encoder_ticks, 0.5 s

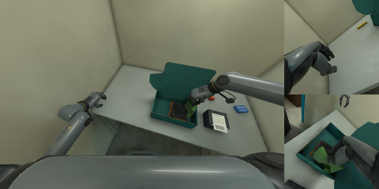R joints 26 99 -45 122 112 -50 -54, 426 -329 160, -5 -16 -99, 23 96 -17, 0, tips 17 36 125, 24 50 125, 6 49 125, -14 43 56. L joints -27 38 -9 131 23 -36 9, 462 272 122, 34 -10 -94, -90 27 -35, 29, tips 17 -24 123, 26 -70 124, 6 -70 124, -15 -70 121. Torso joints 755. Base. Head 0 54. Camera 123 0 679, 58 0 -81, 0 -100 0
2346,3172,1539,3439,3319,1478,1433,0,17,36,125,24,50,125,6,49,125,-14,43,56,1739,2481,1949,3535,2309,1638,2151,29,17,-24,123,26,-70,124,6,-70,124,-15,-70,121,755,0,0,2048,2049,2666

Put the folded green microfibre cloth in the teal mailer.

2420,3098,1462,3473,3108,1412,1633,0,19,58,117,23,38,120,6,39,119,-13,42,57,1739,2481,1950,3536,2309,1638,2151,30,17,-24,123,26,-70,124,6,-70,124,-15,-70,121,754,0,0,2048,2049,2666
